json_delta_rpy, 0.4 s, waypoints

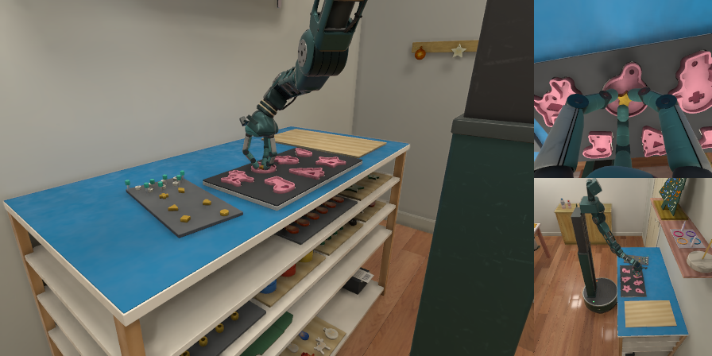R 490 -203 814, 0 1 -100, -62 -79 0, 19, tips 0 -18 153, 16 9 153, -16 9 153. Base. Camera -139 509 1115, 61 -71 -34, -76 -65 -1

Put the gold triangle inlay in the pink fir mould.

{"arm": {"grip": 0.17, "thumb": {"thumb_x": 0.0, "thumb_y": -3.0, "thumb_z": 0.0}, "index": {"index_x": 3.0, "index_y": 1.0, "index_z": 0.0}, "middle": {"middle_x": -3.0, "middle_y": 2.0, "middle_z": 0.0}}}
